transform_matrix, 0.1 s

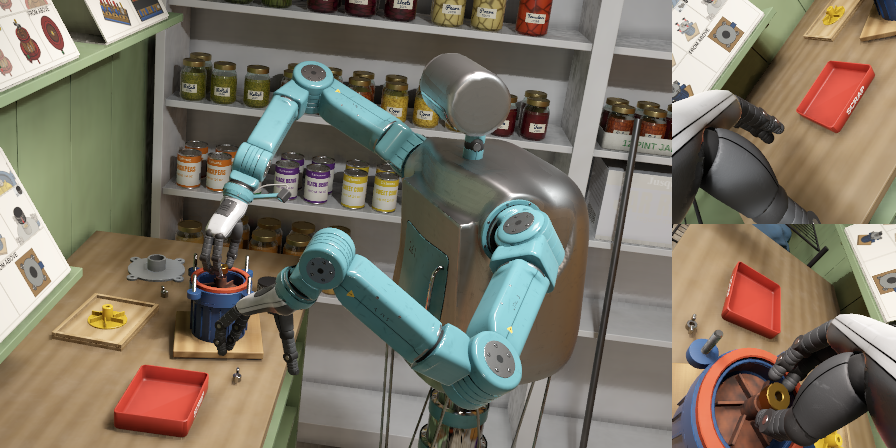R 484 -189 1028, 0 0 -100, 76 65 0, 29, tips 15 25 124, 24 69 126, 6 69 125. L 529 291 1089, 0 0 -100, -71 71 0, 96, tips 15 12 123, 21 -106 124, 4 -106 125. Base. Camera 861 1459 1760, -33 -88 -35, -94 31 9
right matrix: -0.652 0.758 -0.003 0.484 0.758 0.652 -0.002 -0.189 0.000 -0.003 -1.000 1.028; gripper: 0.029; thumb: 0.015 0.025 0.124; index: 0.024 0.069 0.126; middle: 0.006 0.069 0.125
left matrix: -0.708 -0.707 -0.002 0.529 -0.707 0.708 -0.002 0.291 0.003 0.000 -1.000 1.089; gripper: 0.096; thumb: 0.015 0.012 0.123; index: 0.021 -0.106 0.124; middle: 0.004 -0.106 0.125
base: 0.000 0.000 0.000

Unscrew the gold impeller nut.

right matrix: -0.426 0.905 -0.003 0.484 0.905 0.426 -0.001 -0.189 0.000 -0.003 -1.000 1.028; gripper: 0.028; middle: 0.006 0.068 0.125
left matrix: -0.708 -0.707 -0.001 0.528 -0.707 0.708 -0.002 0.291 0.002 -0.001 -1.000 1.090
